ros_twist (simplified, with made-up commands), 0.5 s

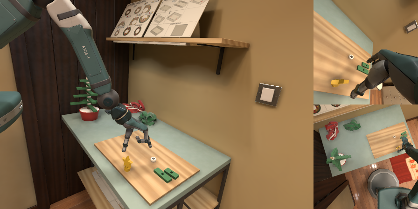R 583 -63 133, 1 -13 -99, 100 4 0, 68, tips 15 -10 124, 15 103 125, 7 43 74. Base. Camera 413 -659 520, 35 88 -30, 93 -35 8

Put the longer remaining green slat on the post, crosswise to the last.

twist: {linear: {x: 0.038, y: -0.027, z: -0.001}, angular: {x: 0.54, y: -0.10, z: -0.79}}
gripper: {position: 0.068}
thumb: {thumb_x: 0.000, thumb_y: 0.000, thumb_z: 0.000}
index: {index_x: 0.000, index_y: 0.000, index_z: 0.000}
middle: {middle_x: 0.000, middle_y: 0.000, middle_z: 0.000}
cmd_vel: {linear: {x: 0.000, y: 0.000}, angular: {z: 0.000}}
